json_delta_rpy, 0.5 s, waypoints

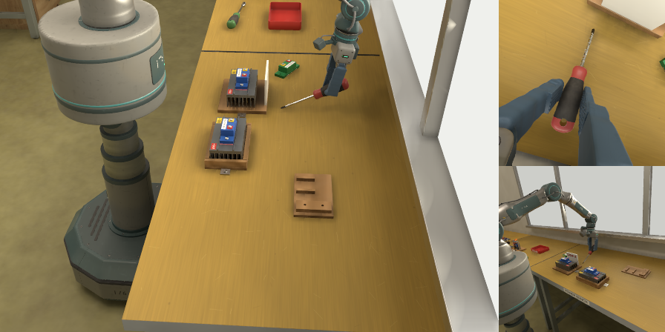R 672 -83 847, -19 -3 -98, -11 99 0, 32. Base. Camera 580 -1503 1666, -8 78 -62, 100 9 -1

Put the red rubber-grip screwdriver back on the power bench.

{"arm": {"position": {"x": 13.9, "y": 7.6, "z": -49.9}, "rotation": {"roll": 1.4, "pitch": -10.3, "yaw": 0.0}, "grip": 0.00}, "base": {"forward": 0.1, "left": 0.1, "turn_left": 0.0}}
